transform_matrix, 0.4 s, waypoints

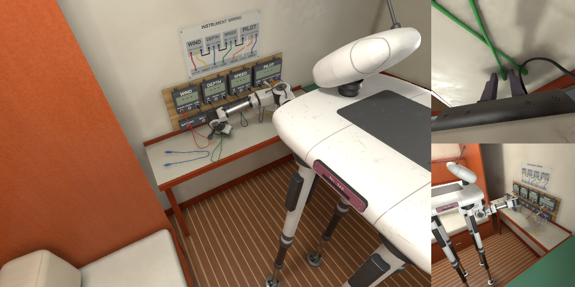R 756 113 815, 26 -44 -86, 86 51 0, 25. Base. Camera -185 524 1705, 69 -24 -68, -42 -90 -11
matrix: -0.439 0.862 0.255 0.756 0.743 0.508 -0.436 0.113 -0.505 -0.002 -0.863 0.815; gripper: 0.025
base: 0.000 0.000 0.000

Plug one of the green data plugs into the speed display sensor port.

matrix: -0.439 0.862 0.253 0.756 0.743 0.507 -0.437 0.112 -0.504 -0.004 -0.863 0.813; gripper: 0.000
